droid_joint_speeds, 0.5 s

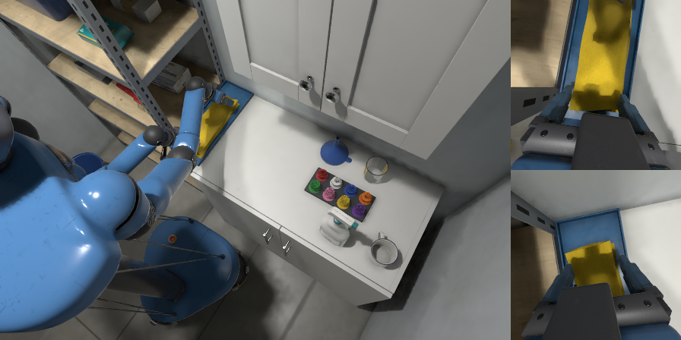R joints -28 41 53 -14 -70 32, 696 58 77, 45 -1 -89, -3 -100 0, 86. L joints -27 -7 118 -12 -86 24, 456 76 65, 47 -1 -88, -3 -100 0, 86. Torso joints 701. Base. Camera 96 -650 1246, 29 31 -91, 53 -84 -11

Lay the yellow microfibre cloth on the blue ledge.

[0.25, -0.45, 1.10, 0.15, -0.62, -0.38, 0.09, -0.15, -0.12, 0.48, -0.03, -0.44, 0.05, 0.09, 0.000, 0.000, 0.000, 0.000]
